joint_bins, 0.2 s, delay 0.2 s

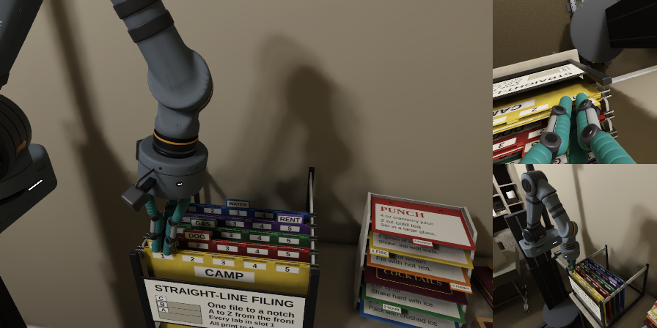R joints 5 -26 22 135 -2 41 -116, 394 84 277, -23 0 -97, -85 -49 20, 7. Torso joints 877. Camera 611 -329 674, -14 87 -47, 99 15 -2

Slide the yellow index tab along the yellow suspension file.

128 128 128 128 128 128 128 43 128
